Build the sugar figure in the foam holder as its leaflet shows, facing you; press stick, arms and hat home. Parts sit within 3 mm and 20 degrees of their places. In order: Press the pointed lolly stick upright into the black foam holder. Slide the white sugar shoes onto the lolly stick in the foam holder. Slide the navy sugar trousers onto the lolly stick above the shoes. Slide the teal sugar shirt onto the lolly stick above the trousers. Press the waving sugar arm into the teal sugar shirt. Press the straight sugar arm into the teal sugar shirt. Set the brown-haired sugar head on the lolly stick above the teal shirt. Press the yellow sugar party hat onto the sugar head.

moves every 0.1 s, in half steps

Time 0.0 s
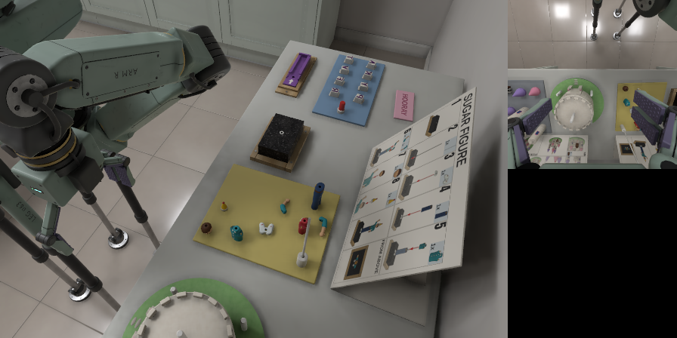C553 R438617318500600500539500592120e472600390

hold
R500494500
R500480500e500482500
R500466500e500464500
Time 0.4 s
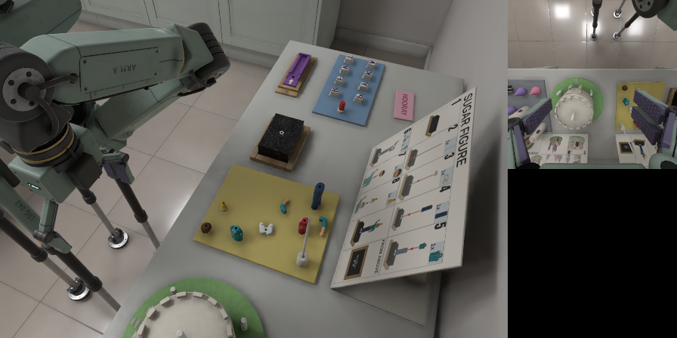C553 R438614318500600500539500592120e472599390

R498460500e500456500
R500464500e502462500
R500476500e502474500
hold
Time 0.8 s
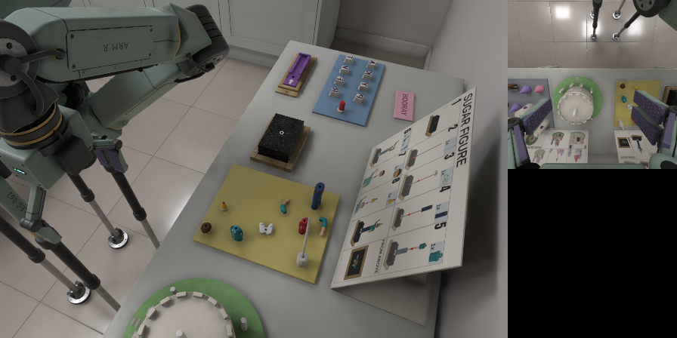C553 R438608318500600500539500592120e472591390

hold
hold
hold
hold
B500495500
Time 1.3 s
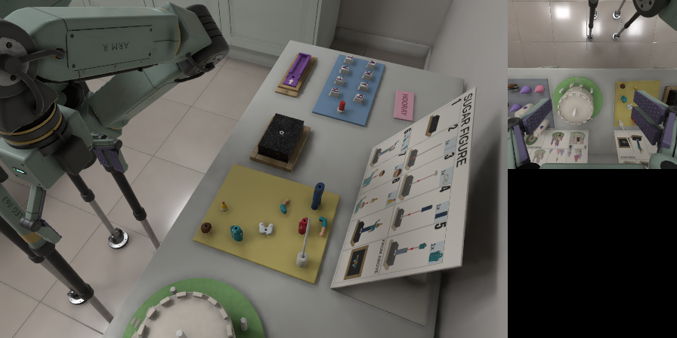C553 R438608318500600500539500592120e472591390

B500486500
B500477500
B500473500
B500475501
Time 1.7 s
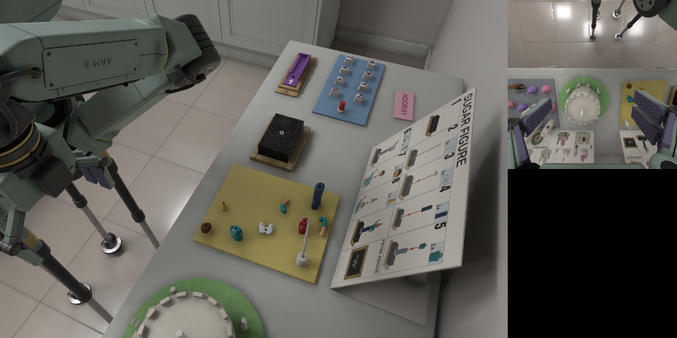C553 R434608309500600500539500592120e469591382

B500484501
hold
hold
hold
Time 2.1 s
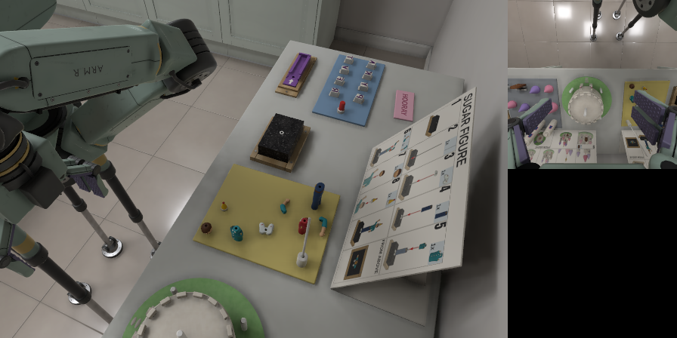C553 R434608307500600500538500592120e467591379

hold
hold
hold
R529518506503492492500
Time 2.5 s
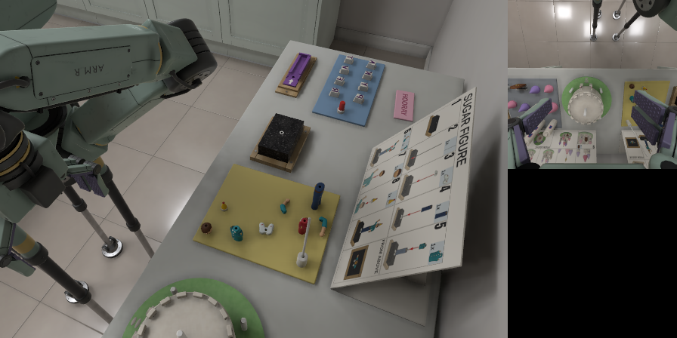C553 R434608307500600500538500592120e467591379

R559536511505484484500e498504530
R586552517506478477500e497506542
R602562520506474471476e498510544
R612568521507472467500
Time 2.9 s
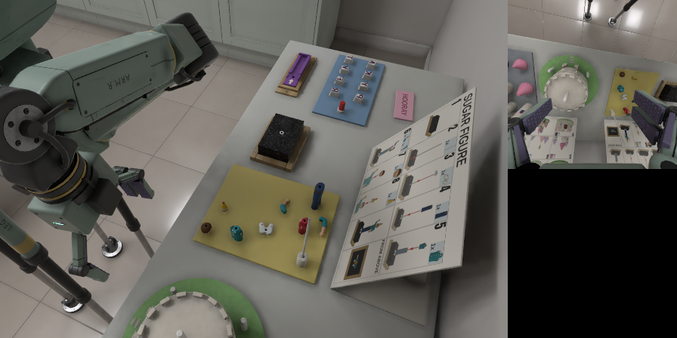C553 R453620311517598506521490597119e467592386

R614566523505472465460
R614566523503472464460
R610566521501472464460
R610566521499472464460
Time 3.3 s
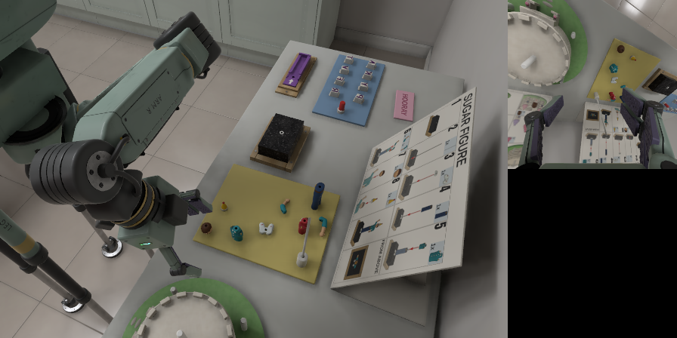C553 R477635316539591515496485599088e467596394

R610568521497474462460
R608568523497476462460
R606568523495476462460
R598568522493478464463
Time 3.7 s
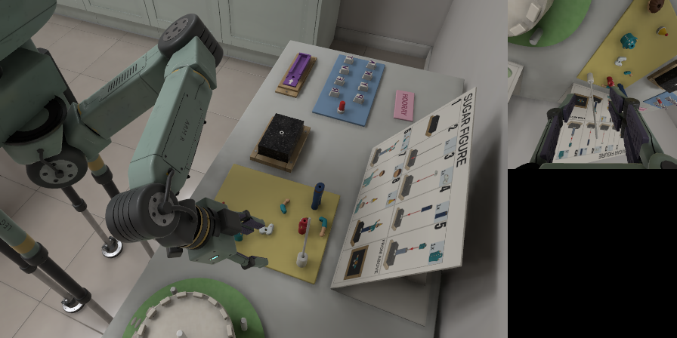C553 R500649321558578523475491596051e468599398

R588564521493482468500
R564548517494488474500
R539530511497492482500
R521516506497496488500
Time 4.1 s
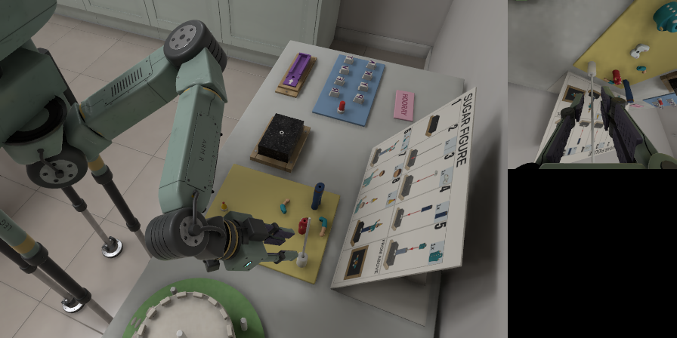C553 R512659325567569526465498594028e470603398

R510508503
hold
hold
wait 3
R514516505500498500500
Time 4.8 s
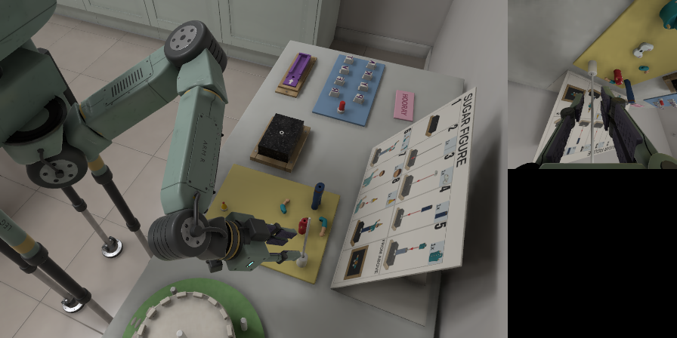C553 R513659325568568526465499594028e470603399

R529530510
R533534509
R531532511
R527526510
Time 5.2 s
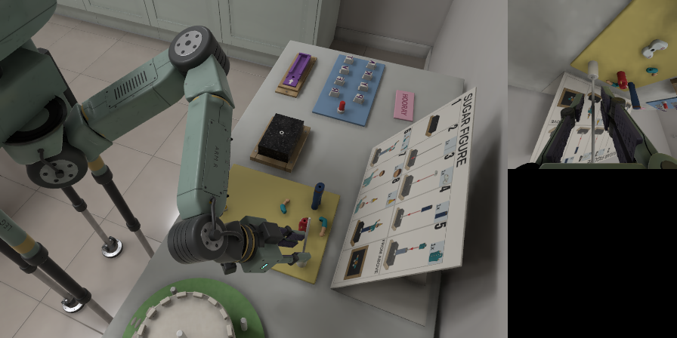C553 R519666327568568527464499593028e471607399

R521522508
R512514505
hold
hold
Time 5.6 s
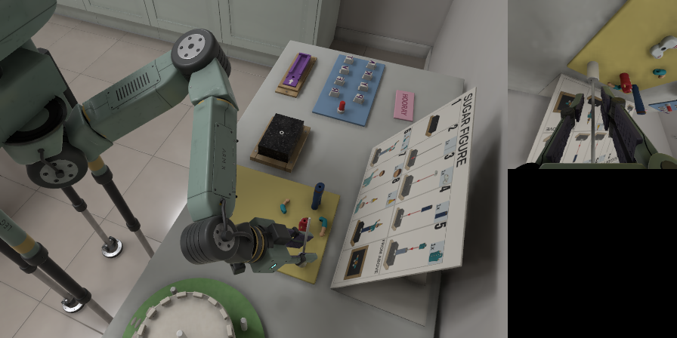C553 R522669328568568526464499593028e471608400

R500498500500498498472
hold
R500500500500500500500
hold
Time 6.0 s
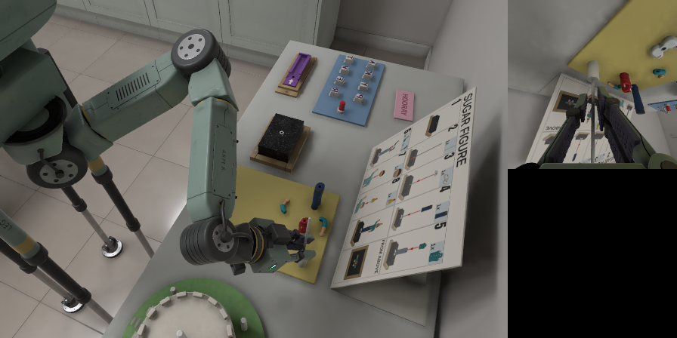C553 R522669328568568527464500593012e472608400

hold
hold
hold
hold
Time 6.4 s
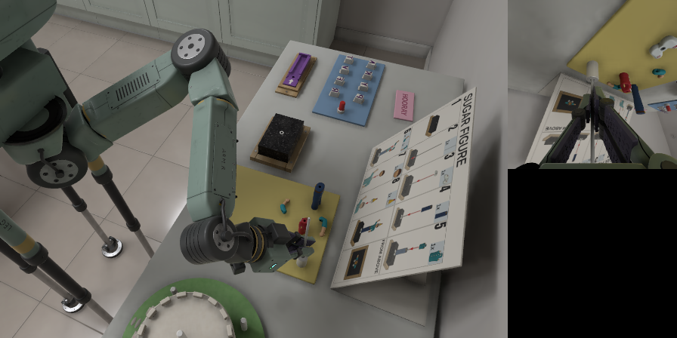C553 R522669328568568527464499593003e471608400

hold
hold
R500478498e498500504
R500458500498500500500e493490507
R500446502494498500500
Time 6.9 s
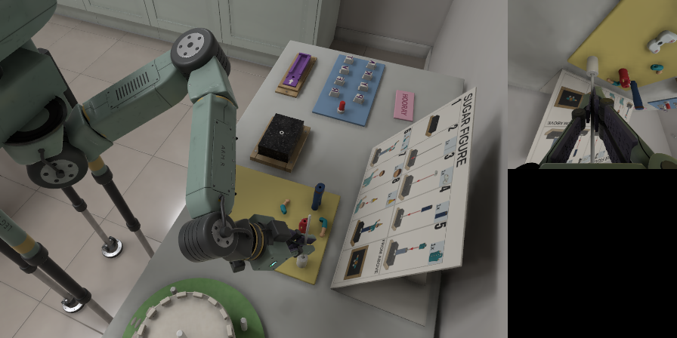C553 R522665328568568526464500593003e471608401

R498444504488492499500
R499446508470480498500
R499450516452468498500
R498456528444460501500
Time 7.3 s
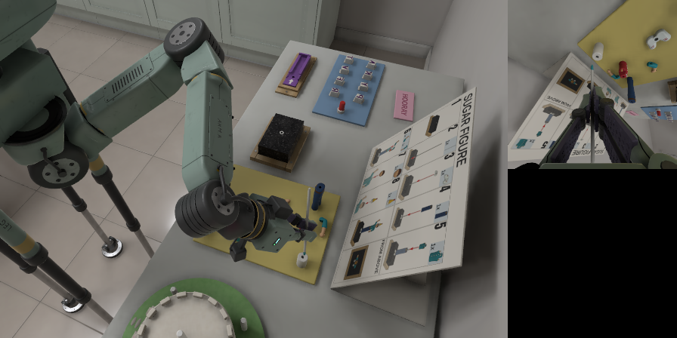C553 R522653330566573520452520585003e467606407

R499464536442458503500
R497472542444456503500
R498478544446456504500e479544560
R498480546447454508500
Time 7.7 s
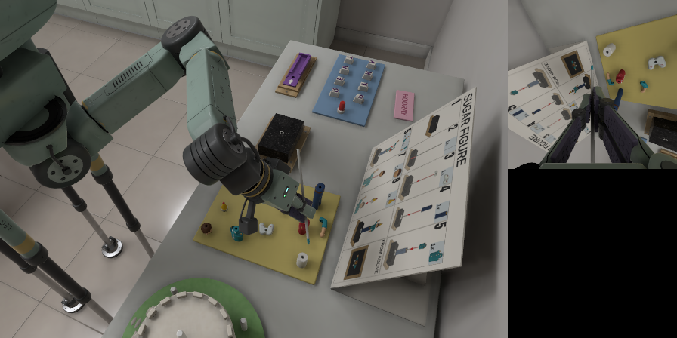C553 R521646339560580508429548551003e463613420

R498484548447452512500
R496488548449452512500
R496490550451452514500
R496492552451450516500
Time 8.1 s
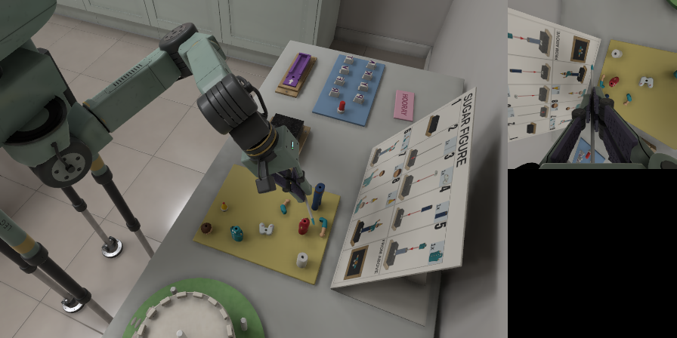C553 R520643349551586495414551502003e457623431

R498494550453450518500
R498496550456450522500
R496496550458450524500
R496496552458448526500
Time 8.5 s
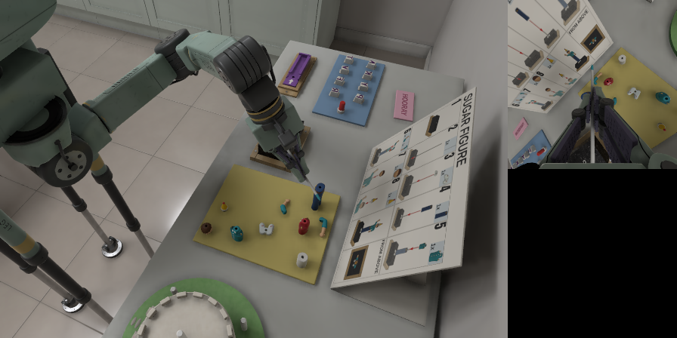C553 R520642360542589483416531455003e451631438

R496498552458446528500
R496500552462448529500e480534520
R496502552464448531500e479528518
R496502550467448533500
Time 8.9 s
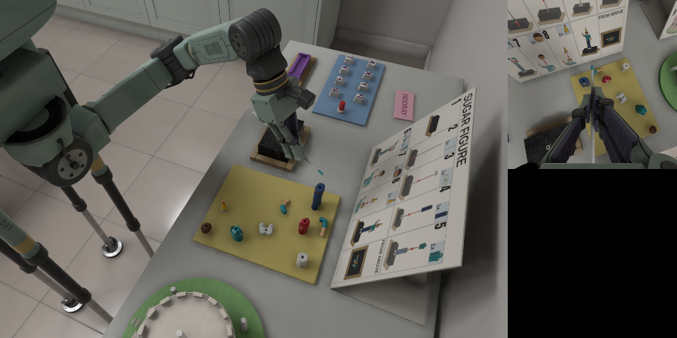C553 R519642372532590470438496421003e446637443

R496502550467448535500
R496504552469450537500
R496506552471450541500e466486521
R496508550473450542500e467478519
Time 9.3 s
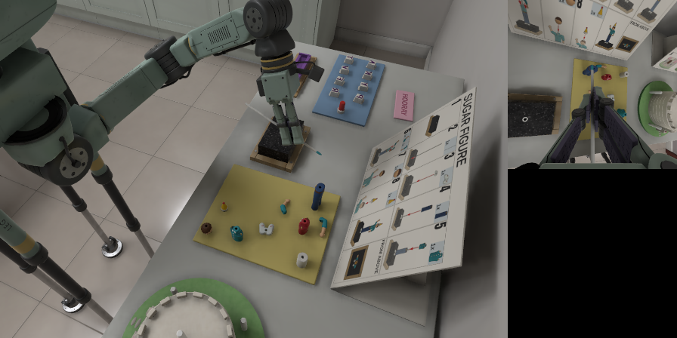C553 R518643383521589459477464410003e440638446

R496506552474448544500
R496510552476448544500
R496512550480450546500
R494512551482450550500
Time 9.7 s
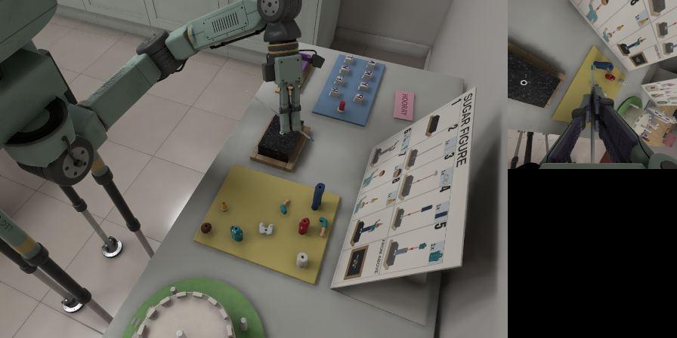C553 R517645394509585448526448419003e436638449

R496514548484454549500e486476505
R496516548484454549500e483472507
R496516548486454551500e490486503
R496522547490456553500
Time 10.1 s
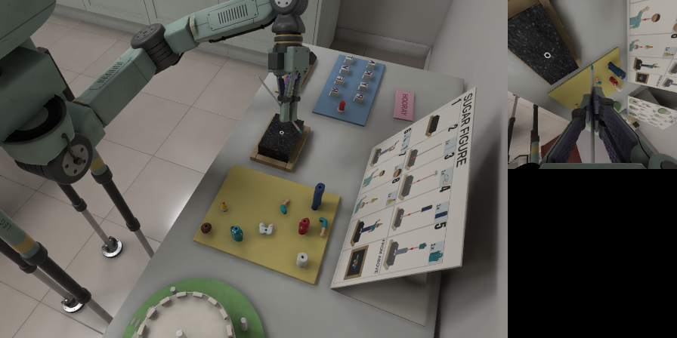C553 R515648404498579439569457442003e434634450

R496528547493456557500e504486496
R497528540493460555500e507476493
R497528536494462553500
R498526528497472540500
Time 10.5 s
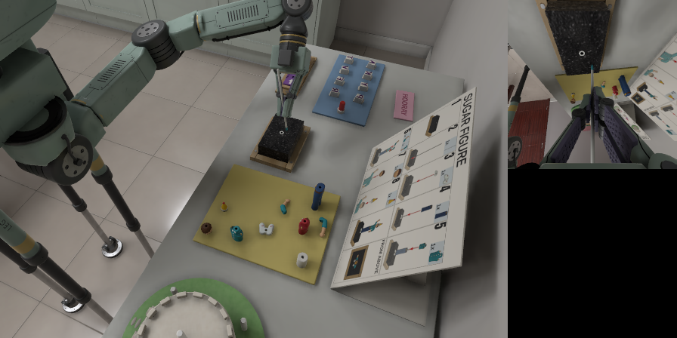C553 R515654413486572432595489469003e435631448

R499520516500486522500
R499512508501494510500
R498506504500496504500
R500502502
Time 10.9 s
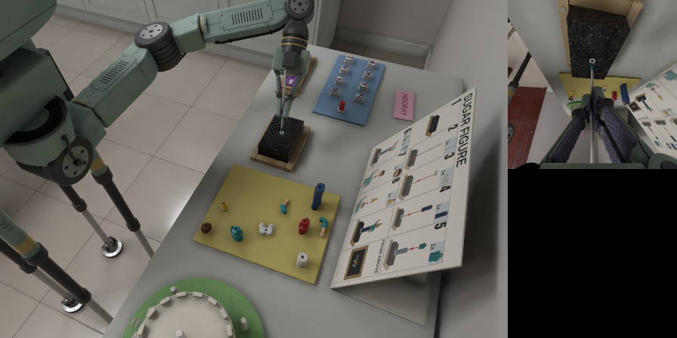C553 R514657416484570430597500477003e436632448

hold
hold
hold
hold
R500506502
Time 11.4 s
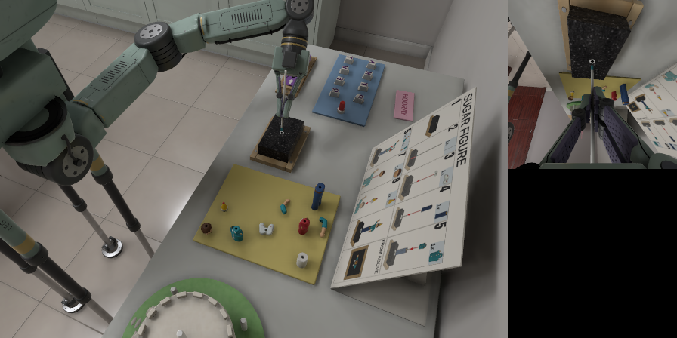C553 R515657416484570430597500477003e436632448

R502512502
R502514502
R500512500
R500508500
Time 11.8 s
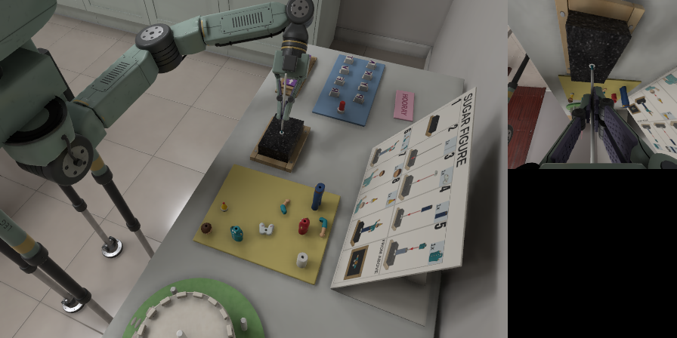C553 R515659416484570430597500477003e436633448

hold
hold
hold
R500508500
R498518500498500500500
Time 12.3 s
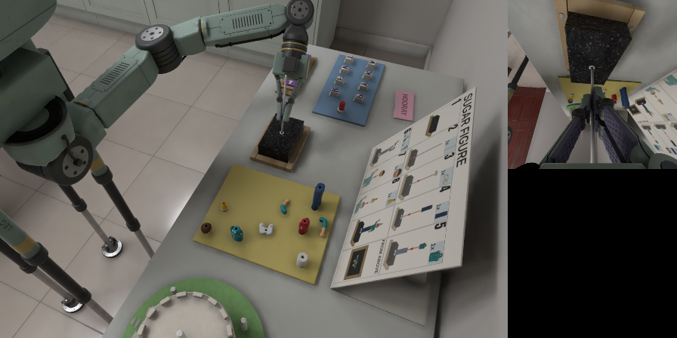C553 R515661416484570430597500477003e436633448

R498524500
R500524502
R500526500
R500526500500498502500
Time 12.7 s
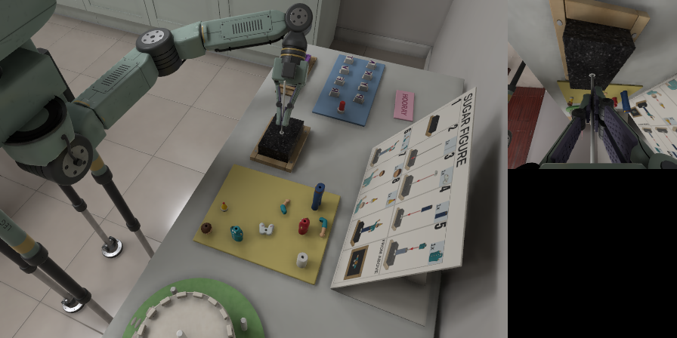C553 R515665416484569429597499477003e436636449

R500526500
R500524500
hold
hold
R500506500
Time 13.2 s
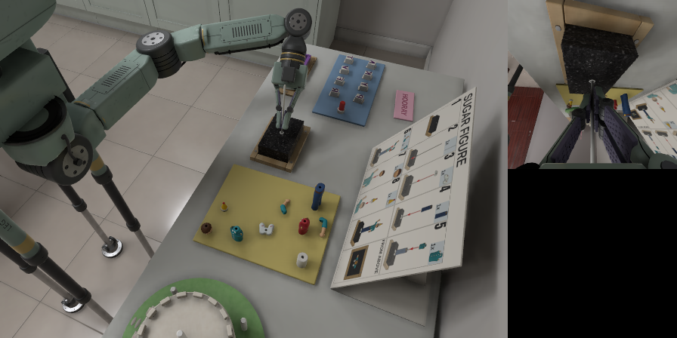C553 R515668416484569429597499478003e435638449

R500504500502500500518
R500502500
hold
hold
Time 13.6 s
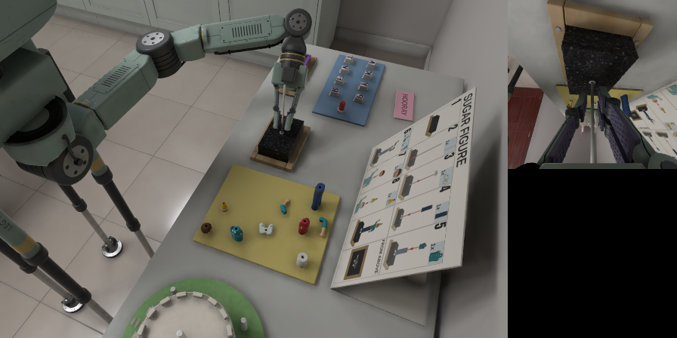C553 R515668416484569429597499478022e435638449

hold
hold
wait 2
R506496524
R510492545
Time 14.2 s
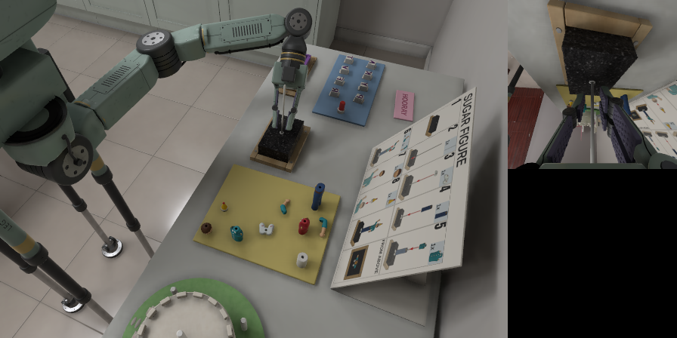C553 R515668418484569430597499478024e436637449

R506492554
R496490548
R470490527504502498500e469476515
R440492501506502496500e431470536
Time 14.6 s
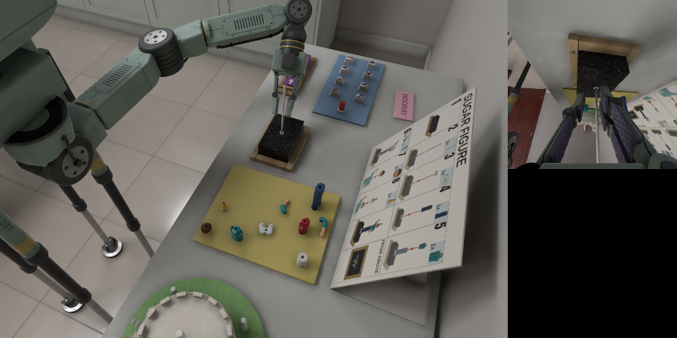C553 R514666427484570430597499477024e436634449

R415496469508502495500
R403498440507502493505
R405500414507504493500
R417498398507504493510
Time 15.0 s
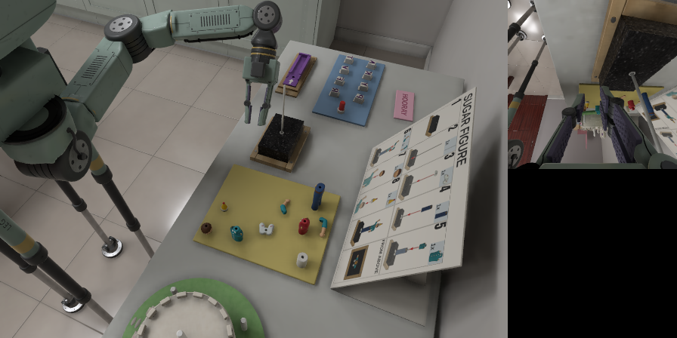C553 R495665416487575435597496475028e413631457

R434502383507504493500
R455504373507504493504
R479506365507504493500
R505508367507504493503
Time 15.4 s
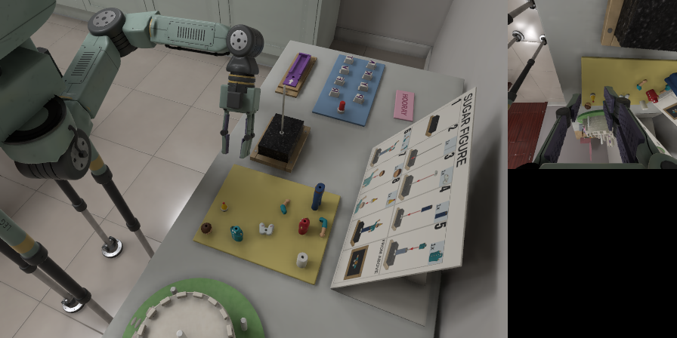C553 R485666390489580441596492472038e408627457

R529512371507504493500
R548516376507502493500
R561518387507502493500
R566520398507502493500
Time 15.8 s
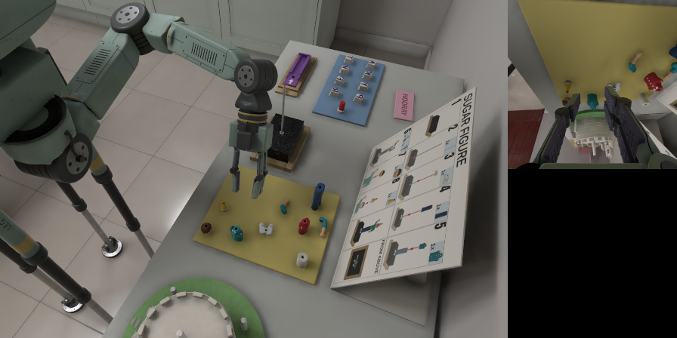C553 R494669364491584447595491469040e427621450

R554520427505502494500
R538518451
R518512474
R509506487500500498500
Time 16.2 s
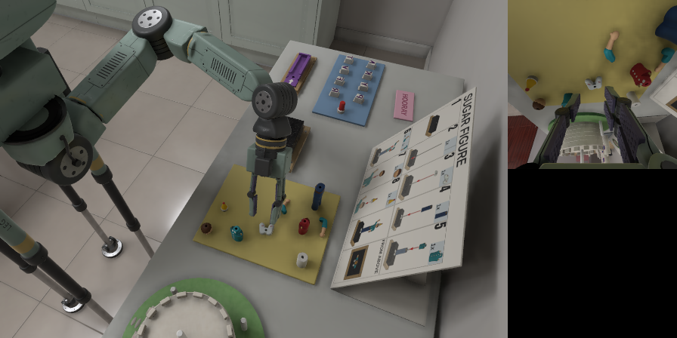C553 R503673353492586449594489467040e440620444

hold
hold
hold
hold
hold
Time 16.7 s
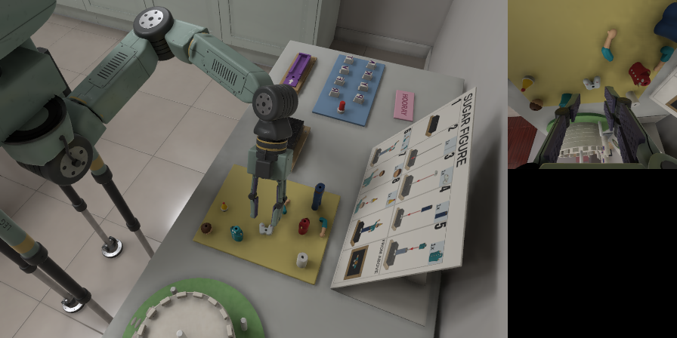C553 R503673352492586449594489467040e440620443

R499518488
R498536476502498498500
R498542472
R498534478500500500500
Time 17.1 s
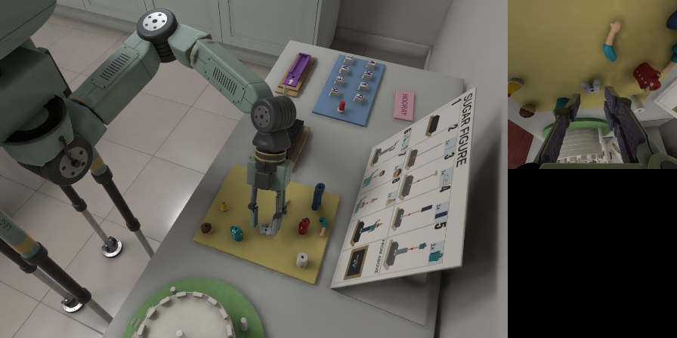C553 R503679348494586450594488468040e442621442

R499518488
R500506496
hold
hold
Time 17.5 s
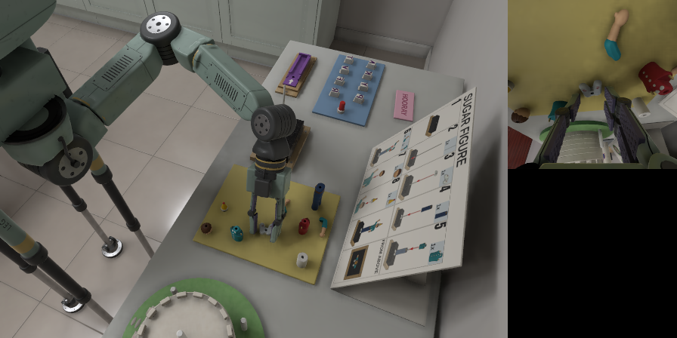C553 R503681347493586449594489468040e443622442

R500500502500500500460
hold
R500500500
hold
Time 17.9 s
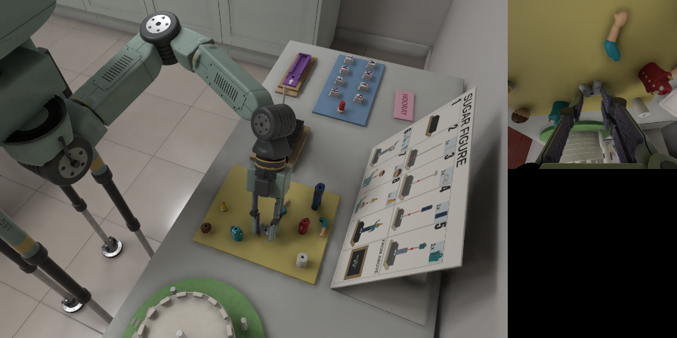C553 R503681347493586449594489468029e443622442

hold
hold
hold
hold
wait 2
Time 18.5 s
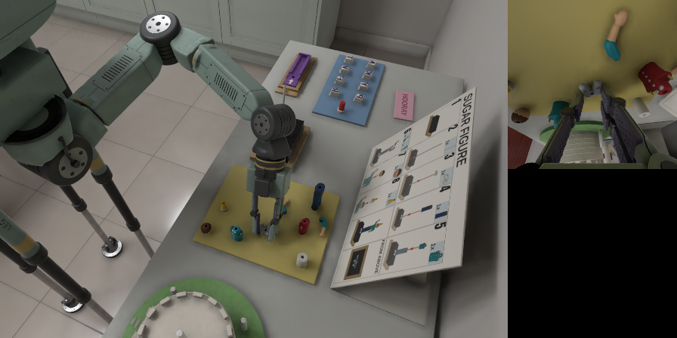C553 R503681347493586449594489468028e443622442

R503474514502488500500e484484505
R507444532506474501500e467458509
R511420555508462501500e447436510
R514412573510454501500e435444517
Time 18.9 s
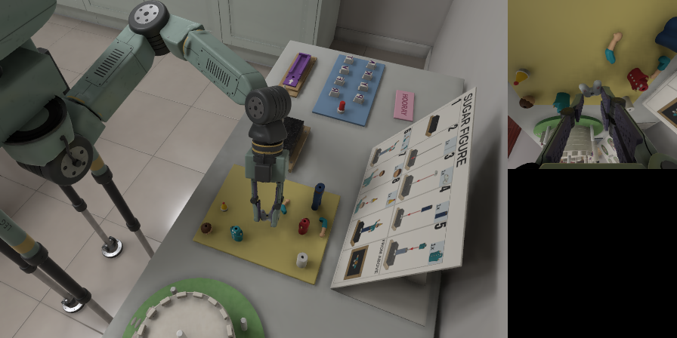C553 R504671353501588452598490484028e437614444

R517410587508448501500e436474523
R518414591506446501500e442490523
R520418595504446502500e439476515
R520418597504446500500e443474511
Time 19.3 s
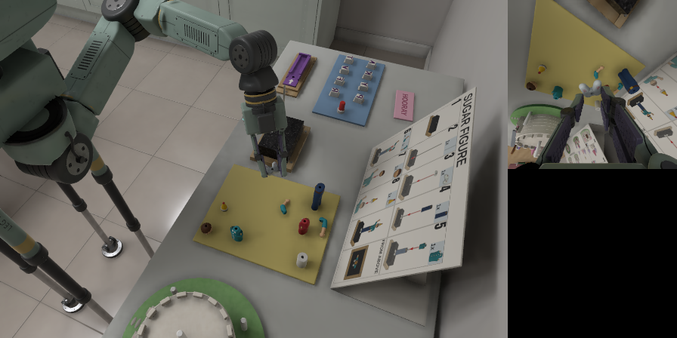C553 R508653372518590460597491522028e423609448

R518420599502446498500e449486512
R520424601500446496500e459506515
R521428605496446494500e459498509
R521432605496448494500e462498507
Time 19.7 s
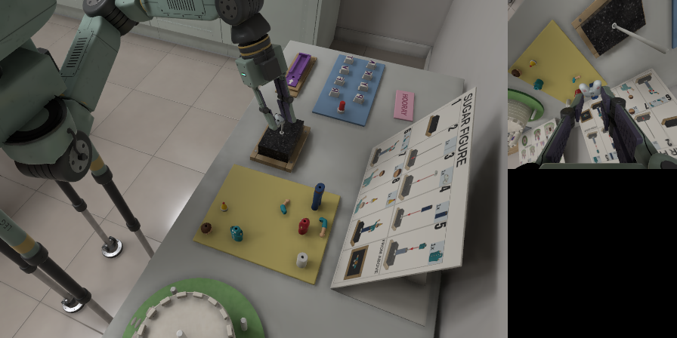C553 R511636394534589470581489558028e412607450

R520442601496452494500e473504508
R519460589496458494500e476502506
R513486565496472494500e478502506
R507502540498484496500e482506505
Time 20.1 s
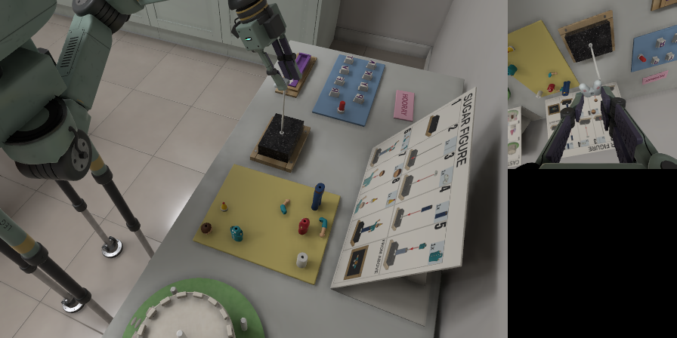C553 R515627413545587478560489580028e407608452

R506508520500492498500
R503506510500496500500
hold
hold
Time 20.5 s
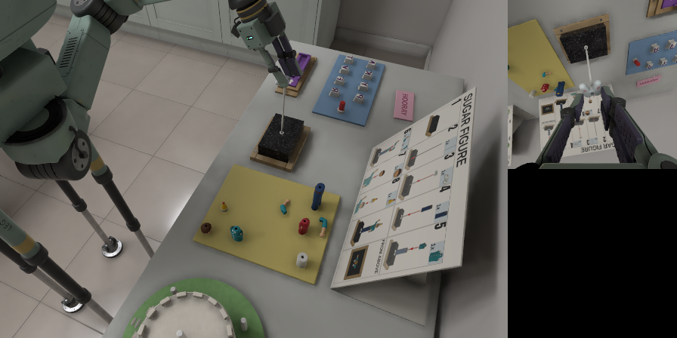C553 R515628416547586480556489582028e406608452

hold
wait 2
R500506500
R500512500
R500516500
